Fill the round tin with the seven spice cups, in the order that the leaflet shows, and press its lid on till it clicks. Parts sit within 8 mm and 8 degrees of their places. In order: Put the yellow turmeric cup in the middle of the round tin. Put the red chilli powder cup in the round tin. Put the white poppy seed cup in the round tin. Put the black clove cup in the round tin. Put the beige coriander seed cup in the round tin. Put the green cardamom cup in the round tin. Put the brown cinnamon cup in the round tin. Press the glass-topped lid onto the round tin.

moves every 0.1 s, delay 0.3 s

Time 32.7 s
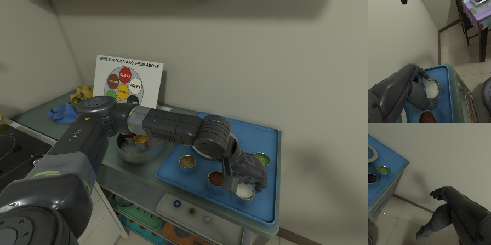C537 R599565284500600500557500583096t515488623i521606624m504606625r487607622l472604602e629543203 L541606318500600500400500499034t515488624i515423626m506456569r490460561l479460555e443561346

L461493534m500500497l500499498e455497484
L459498535500501500500
L459499535500502500500m500499498r499499499l500499499
L459501534
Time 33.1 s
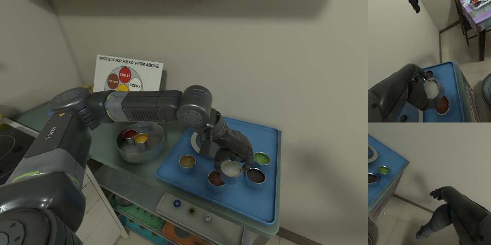C537 R599565284500600500557500583096t515488623i521606624m504606625r487607622l472604602e629543203 L530594328500600500400500501034t515489624i515423625m506456565r490459558l478459552e430555343

L460499535500502501500
L460499534500502501500r500498499
L460499535
L460499534500502500500
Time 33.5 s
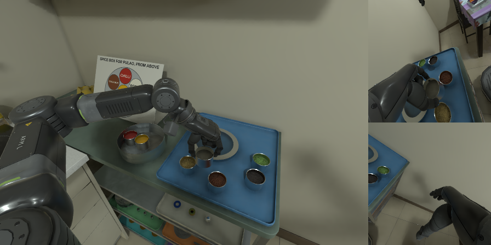C537 R599566284500600500556500583096t515488623i521606624m504606625r487607622l472604602e630543203 L513595343501600500400501503034t515489624i515423625m506456563r490459556l478458551e413556335

L460499534
L461499534500502501500
L461499534
L461499534
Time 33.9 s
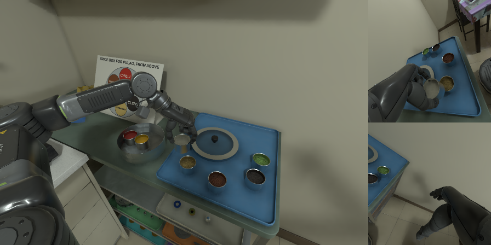C537 R599566284500600500557500583096t515488623i521606624m504606625r487607622l472604602e630543203 L496595358501600500400501506034t515489624i515423625m506455562r490457556l478458551e404557328

L460499534501501500500
L460499534501502500500
L461500533500502501500
L463501532500502501500
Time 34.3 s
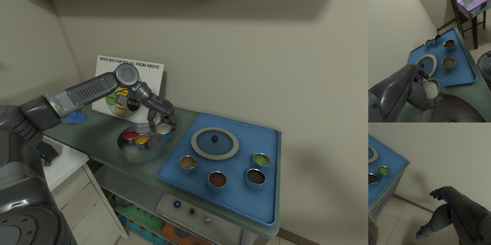C537 R599566284500600500557500582096t515488623i521606624m504606625r487607622l472604602e630543203 L479595373500600499400500508034t515489624i515423625m506455562r490457556l478458551e401557325

L468503529e510497510
L477506520e508498507
L486506512
L495505504
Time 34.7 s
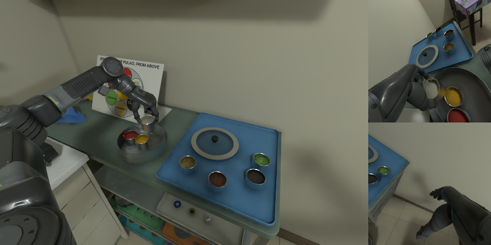C537 R600566284500600500557500582096t515488623i521606624m504606625r487607622l472604602e630543203 L462595388501600500401501511034t515489624i515423625m506455562r490457556l478458551e403557327

L499501500
hold
hold
hold
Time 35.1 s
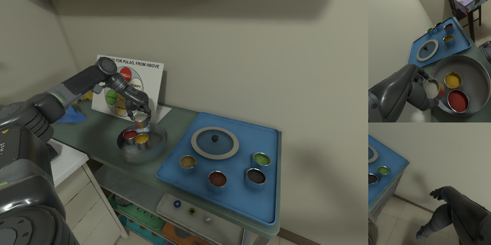C537 R599565284500600500557500583096t515488623i521606624m504606625r487607622l472604602e630543202 L455598394500600500401500511034t515489624i515423625m506455562r490457556l478458551e406557329

hold
L502498499
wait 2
L501498498
hold
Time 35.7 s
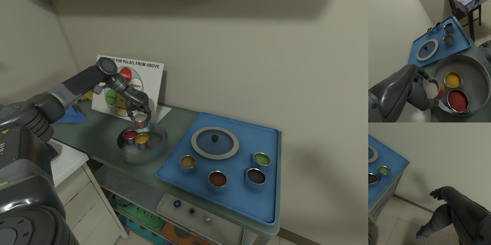C537 R599565284500600500557500582096t515488623i521606624m504606625r487607622l472604602e630543203 L455598394500600500401500511034t515489624i515423625m506455562r490457556l478458551e405557329

L500499499
L501504499
L502510499
L502518499
L501523499
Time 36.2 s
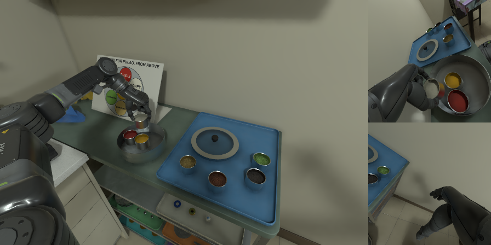C537 R599565284500600500557500583096t515488623i521606624m504606625r487607622l472604602e630543203 L455598394500600500401500511034t515489624i515423625m506455562r490457556l478458551e405557329

L501524499
L501521499
L501516499
L500510499
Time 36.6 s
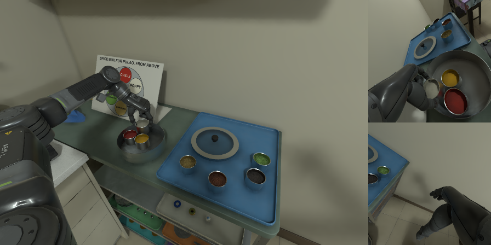C537 R599565284500600500556500583096t515488623i521606624m504606625r487607622l472604602e630543203 L455607394500600500401500511034t515489624i515423625m506455562r490457556l478458551e405558329

hold
L501500498
hold
L500499499
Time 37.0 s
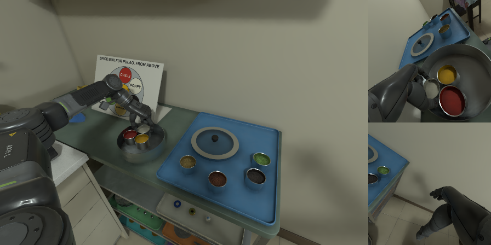C537 R599565284500600500557500583096t515488623i521606624m504606625r487607622l472604602e630543202 L456613394500600500401500511034t515489624i515423625m506455562r490457556l478458551e406560329

Lt500491499i501509499
L500498499500501500500t500497500i500503500
Lt500501500i500499500
L501497499t500501500i500499500
L501496499t500502500i500499500
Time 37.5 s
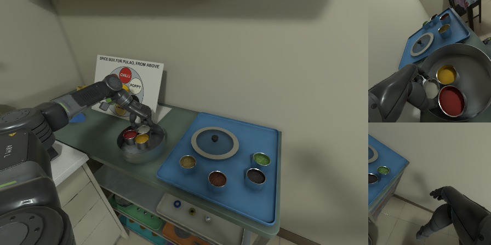C537 R599565284500600500557500582096t515488623i521606624m504606625r487607622l472604602e630543203 L456613394500600500401500511034t515489624i515423625m506455562r490457556l478458551e405560329

L501490499t500502500i500498500
L502483498t500505500i500493500m500500502r500501501l500501501
L508473494t500509500i500488500m500501506r500501502l500500503
L517468489t500507500r500502506l500501504
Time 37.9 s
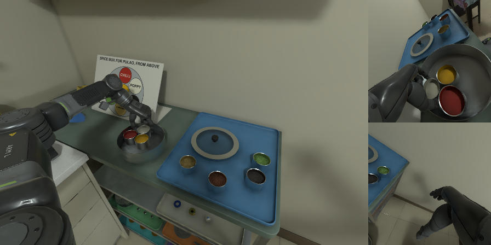C537 R599565284500600500557500583096t515488623i521606624m504606625r487607622l472604602e630543203 L456613394500600500401500512038t515491624i515421625m506455562r490457556l478458551e406560329

L529475481t500503500m500500506r500501504l501502506
L540486475m500500506r500501507
L546494472500501500500m500500505r500501505l500500502e499497499
L547498472r500501503l500500502e503496503
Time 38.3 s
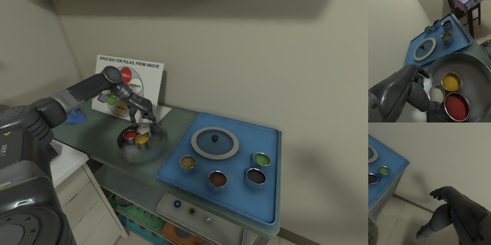C537 R599565284500600500556500583096t515488623i521606624m504606625r487607622l472604602e630543202 L459603392500600500401500512050t514499624i515410626m506456568r490458559l478459554e405558328

L546498472r500500501e506499505
L546499471500501500500r500500501
L545499472
L545499472500501499500
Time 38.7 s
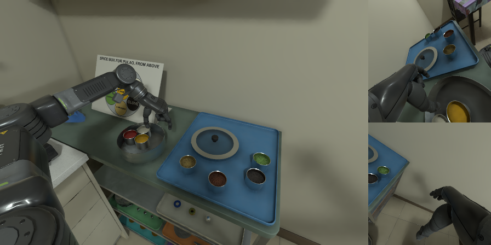C537 R599565284500600500557500582096t515488623i521606624m504606625r487607622l472604602e630543203 L477600381500600500401500512051t514499624i515409625m506456574r490460565l478460558e405557329

L546499471
L546499471
L546499472500501500500e525498515
L545499472
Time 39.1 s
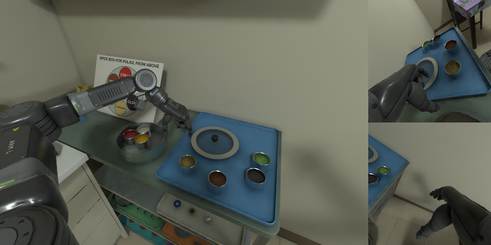C537 R599565284500600500557500582096t515488623i521606624m504606625r487607622l472604602e630543203 L496600369500600500401500514051t514499624i515409626m506456574r490460566l478460559e410558332

L545498472
L545499471
L545499471500501499500
L544499472e537497512
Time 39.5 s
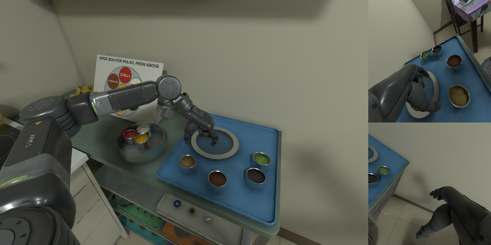C537 R599565284500600500557500582096t515488623i521606624m504606625r487607622l472604602e630543203 L516600357499600500401499515051t514499624i515409625m506456574r490460566l478460559e420558339

L545500472e541495511
L544501473
L541506474500501500500
L535511477
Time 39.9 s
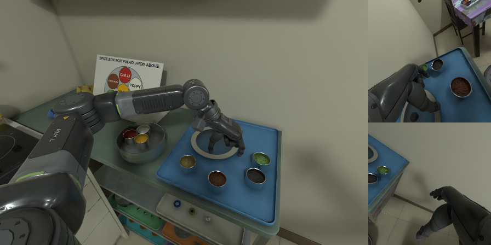C537 R599565284500600500557500582096t515488623i521606624m504606625r487607622l472604602e630543203 L535600345500600500401500516051t514499624i515409625m506456574r490460566l478460559e435557344

L523514484
L511514492
L502508497
hold
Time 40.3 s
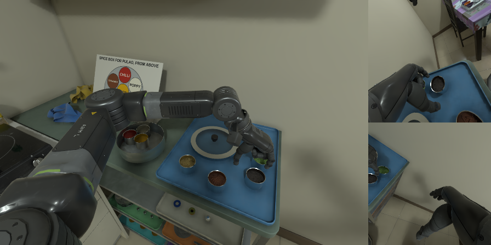C537 R599565284500600500557500582096t515488623i521606624m504606625r487607622l472604602e629543203 L552602334499600500401499517051t514499624i515409625m506456574r490460566l478460559e452558347

hold
L499499500
hold
hold
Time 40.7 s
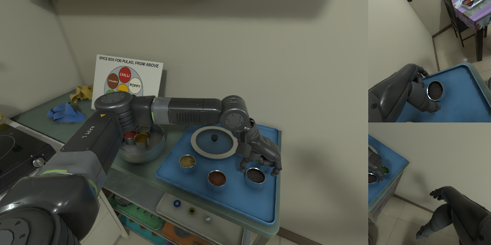C537 R599565283500600500556500583096t515488623i521606624m504606625r487607622l472604602e629543203 L556606332499600500401500517051t514499624i515409625m506456574r490460566l478460559e455560347

L498499500
hold
hold
hold
L499505500t500495500i500504500
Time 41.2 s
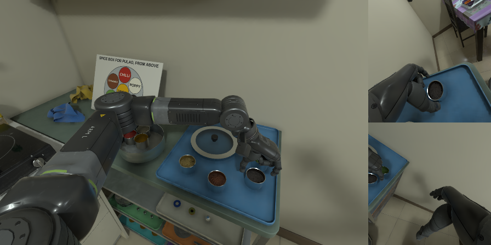C537 R599565284500600500557500582096t515488623i521606624m504606625r487607622l472604602e629543203 L555606333500600500401500517051t514499624i515409625m506456574r490460566l478460559e455560347

L499511499
L499512499t500495500i500504500
L499510499t500495500i500504500
L499507500i500504500
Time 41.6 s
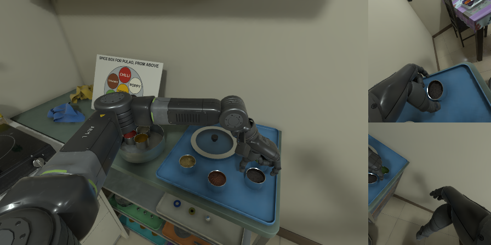C537 R599565284500600500557500582096t515488623i521606624m504606625r487607622l472604602e629543203 L555607333500600500401500517050t514498624i515410625m506456574r490460566l478460559e455560347

L499504500t500496500i500504500
Lt500496500i500505500
L499500499t500496500i500505500
Lt500496500i500505500
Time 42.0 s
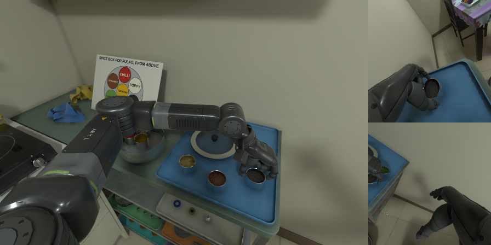C537 R599565284500600500557500583096t515488623i521606624m504606625r487607622l472604602e629543203 L555612333500600500401500517040t515491624i515415625m506456574r490460566l478460559e454563347

Lt501500500i500502500
Lt501495500i501505500m500500499r500500499l501500499
Lt501490499i501510499m500500497r500500497l501500497
Lt500489499i501511499
L499498499t501487499i501513499m500500497r500500497l501500497
L499491500i501513498m500500497r500500497e499494500
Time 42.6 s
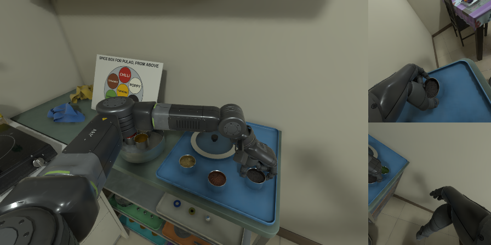C537 R599565284500600500557500583096t515488623i521606624m504606625r487607622l472604602e629543203 L555613333500600500401500517035t515488624i515420626m506456574r490460566l478460559e454563347

L498482500501501499500m500500497r500500497l500500498e499490500
L496470501501503499500m500500497r500500497l500500498e496485501
L492462504500506500500
L480462512500510500500t500487499m500500497r500499497l500499498
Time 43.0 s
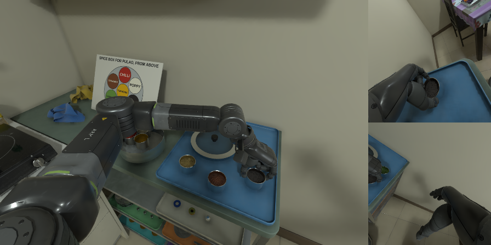C537 R599565284500600500556500583096t515488623i521606624m504606625r487607622l472604602e629543203 L555612333500600500401500517034t515487624i515421626m506456570r490460562l479460555e454562347

L468470519500512500500
L458483525499513500500m500500497l500499498
L455493527499514500500m500499498r500499499
L454499527500514501500e471503494
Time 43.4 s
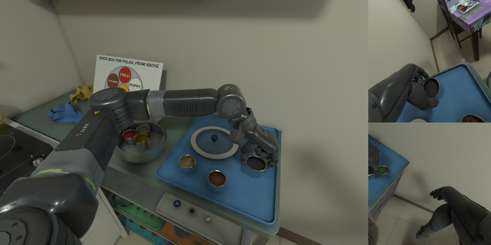C537 R599565284500600500557500582096t515488623i521606624m504606625r487607622l472604602e629543203 L551598335500600501403500525034t515488624i515422625m506456566r490460559l479460553e451556347

L455500527500514501500e475501494
L455499528500513501500r499499499l500499499e478502494
L454500528500513501500e480502494
L455499527500514500500e484499495
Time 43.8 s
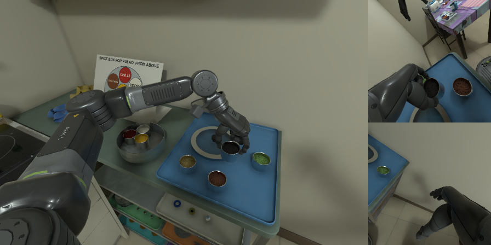C537 R599565284500600500556500583096t515488623i521606624m504606625r487607622l472604602e630543203 L534594346501600500410500544034t514488625i515422625m506455563r490459557l478459551e438558345

L454499527500514500500
L454499527500514501500
L455499527500514501500
L456499527500513501500
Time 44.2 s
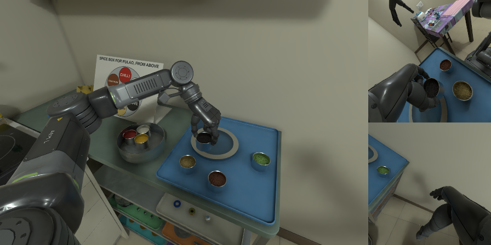C537 R599565284500600500557500582096t515488623i521606624m504606625r487607622l472604602e630543203 L514594359501600500421501561034t514488625i515422625m506455563r490458556l478458551e429558343

L455499528500513501500
L455500528500514501500e504495501
L456500527501514501500
L461501524501512501500
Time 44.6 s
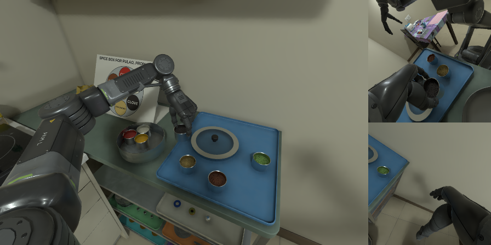C537 R599565284500600500557500583096t515488623i521606624m504606625r487607622l472604602e630543203 L495594371501600500434501575034t514488625i515422625m506455563r490458556l478458550e426558341

L467503520501510502500e510493504
L474505515501508502500e507489502
L482507510e505492502
L490506505500502501500e504497501
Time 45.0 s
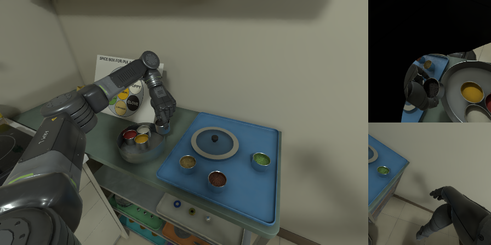C537 R599565284500600500556500583096t515488623i521606624m504606625r487607622l472604602e630543203 L477595382502600500450501587034t514488625i515422625m506455563r490458556l478458550e428557342

hold
hold
hold
hold
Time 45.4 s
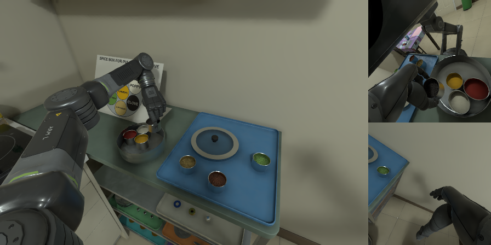C537 R599565284500600500557500583096t515488623i521606624m504606625r487607622l472604602e630543202 L468598387501600500457501590034t514488625i515422625m506455563r490458556l478458550e431554343

L500498499
L500499499
L501504499
L501511498
L501518498t502487499i501511499r500499500
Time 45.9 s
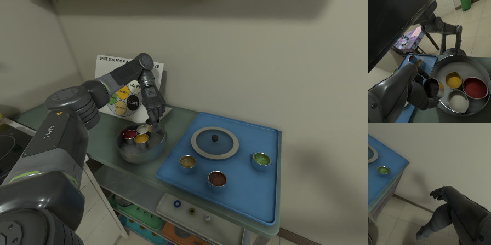C537 R599565284500600500557500582096t515488623i521606624m504606625r487607622l472604602e630543202 L468598388500600500457500590034t514488625i515422625m506455563r490458556l478458550e431554343

L500524499
L500524499501500500500
L500521499
L500514499
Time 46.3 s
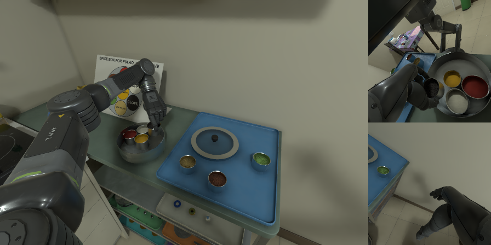C537 R599565284500600500557500583096t515488623i521606624m504606625r487607622l472604602e630543203 L468604388500600500457500590034t515487625i515421625m506455563r490458556l478458550e431556343

L500509498
hold
hold
hold
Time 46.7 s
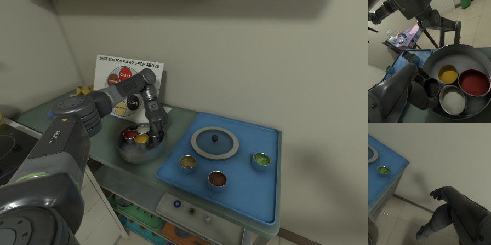C537 R599565284500600500557500583096t515488623i521606624m504606625r487607622l472604602e630543202 L468612388500600500457500590034t515487625i515421625m506455563r490457556l478458550e431560343

Lt501491499i501509499
Lt500497500i500503500
L500498499t500501500i500499500
L500496499t500501500i500499500
L500490499t500502500i500498500
L501482498500499500500t500502500i500498500
L504474493500495500500t500506500i500493500m500501502r500501502l500501501
L509470487500490500500t500509500i500490500m500501506l500501503e483488494
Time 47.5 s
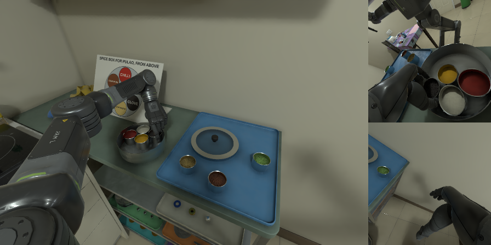C537 R599565284500600500557500583096t515488623i521606624m504606625r487607622l472604602e630543203 L468613388500600500457500590037t515489625i515419626m506455563r490457556l478458550e431560343

L515476480500485500500t500507500m500502507r500502506l501502506e476490490
L521486475500482500500m500500506r500501504l501501504
L523494472500481500500m500500505
L525497471500481499500r500500502l500500502
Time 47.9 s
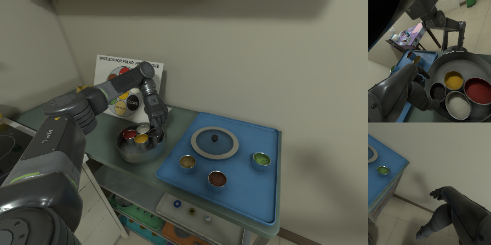C537 R599565284500600500556500583096t515488623i521606624m504606625r487607622l472604602e630543202 L470603385500600500451500587046t515495625i515412626m506456566r490458558l478459552e427557341

L525498471500481499500m500500502
L525499471499481499500r500500502
L524499471499481499500r500500502l500500502
L524499471500481499500m500500501r500500502
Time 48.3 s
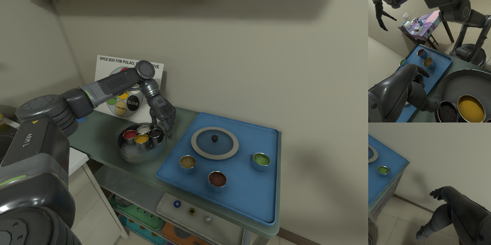C537 R599566284500600500557500583096t515488623i521606624m504606625r487607622l472604602e630543203 L480600374499600501429499571051t515498625i515408626m506457573r490459562l478460556e416556337

L524500471500481499500r500500502
L524502471500481499500l501501501
L524507473500481499500
L522511475500482500500e495497497
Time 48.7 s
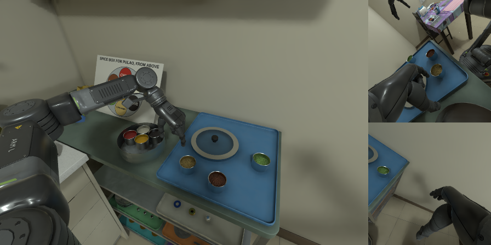C537 R599566284500600500557500583096t515488623i521606624m504606625r487607622l472604602e630543203 L490600362499600500412499548051t515498625i515408626m506457574r490459565l478460559e409557332

L515513482500488500500
L509513490500493499500
L503509496
hold
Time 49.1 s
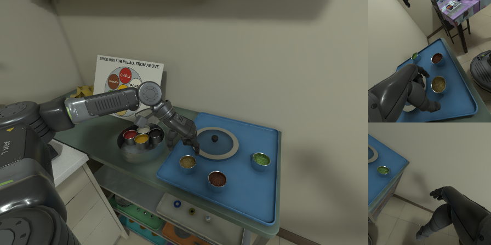C537 R599565284500600500557500582096t515488623i521606624m504606625r487607622l472604602e630543203 L500603351499600500403499523051t515498625i515408626m506457574r490459566l479461560e406556330

hold
hold
L501505499t500499500i500502500
L501511499t500496500i500504500
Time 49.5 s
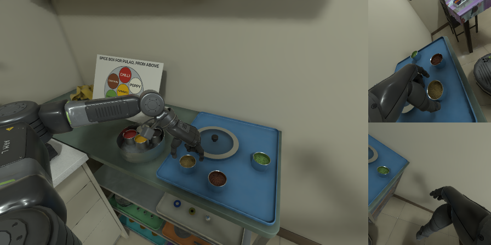C537 R599565284500600500557500583096t515488623i521606624m504606625r487607622l472604602e630543203 L502606348500600500401500516051t515498625i515408626m506457574r490459566l479461560e406556330

L501513499i500504500
L500511500t500496500i500504500
L500507500t500497500i500504500
L500503500t500497500i500504500
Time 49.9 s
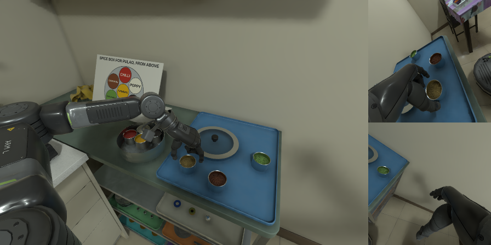C537 R599565284500600500556500583096t515488623i521606624m504606625r487607622l472604602e630543203 L502609348500600500401500517049t515497625i515410626m506457574r490459566l479461560e406557330

L500501499t500497500i500504500
Lt500497500i500504500
Lt500497500i500505500
Lt500497500i500505500
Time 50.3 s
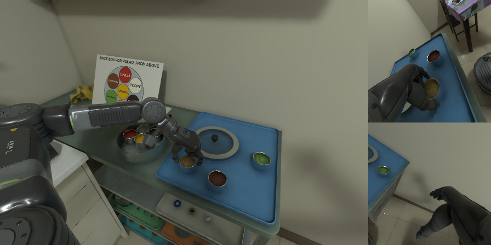C537 R599565284500600500557500583096t515488623i521606624m504606625r487607622l472604602e630543203 L502612348500600500401500517042t515493625i515416626m506457574r490459566l479461560e406558330

Lt500497500i500505500
Lt500497500i500501500
Li500504500m500500499
L500498500t501493499i501508499m500500497r500500498l500499498
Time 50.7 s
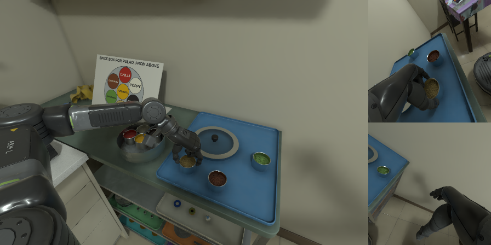C537 R599565284500600500557500583096t515488623i521606624m504606625r487607622l472604602e630543203 L502613348500600500401500517036t515490625i515421626m506457574r490459566l479461560e406558330

L501492500t501489499i501512498r500500497l501500497
L501484499500499500500m500500497r500500497l501500497
L500475499500495500500t500487499i501513498m500500497r500500497l501500497
L498470501500491500500m500500497r500500497
L495472503500487500500m500500497r500500497l500500498
L491476506500483500500m500500497r500500497l500500498
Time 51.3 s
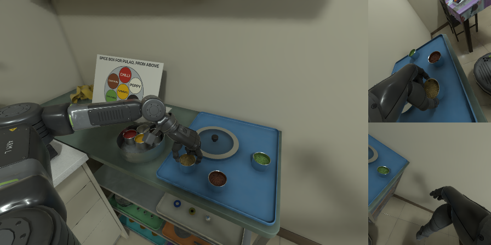C537 R599565284500600500557500583096t515488623i521606624m504606625r487607622l472604602e630543203 L502610348500600500401500516034t515489624i515423625m506457571r490459563l479461557e406557330

L488481508500482500500
L485485510500482500500t501487499m500500497r500499497l500499498
L483489512500482500500
L482493513500482500500
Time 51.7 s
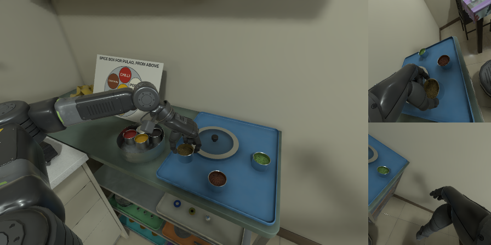C537 R599565284500600500557500583096t515488623i521606624m504606625r487607622l472604602e630543203 L500598350500600500400500497034t515489624i515423625m506457567r490460560l479461554e403555327

L481496514500482500500m500499498r500499499l500499499
L481498514500482501500
L481499514500482501500
L482499514501482500500m500499499r499499499l500499499
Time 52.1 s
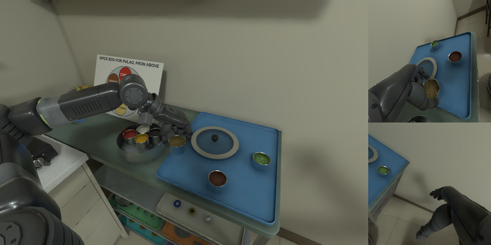C537 R599565284500600500556500583096t515488623i521606624m504606625r487607622l472604602e630543203 L493594355500600500404500471034t515489624i515423625m506457564r490459557l479460552e397554322

L482499514501482500500
L481499514500482500500
L481499514500482500500
L481500514500482500500
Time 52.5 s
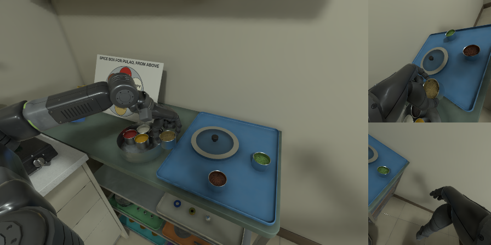C537 R599565284500600500557500583096t515488623i521606624m504606625r487607622l472604602e630543203 L485594361500600500416500446034t515489624i515423625m506455563r490458556l478458551e393555317

L481502514500482501500
L482503513500483501500
L486505511500487500500
L490507508500492500500
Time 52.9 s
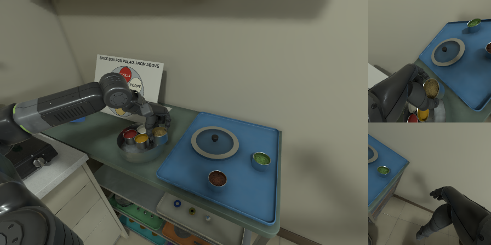C537 R599565284500600500557500583096t515488623i521606624m504606625r487607622l472604602e630543203 L477594368501600500433500426035t515489624i515423625m506455562r490457556l478458551e391555314

L494505504
hold
hold
hold
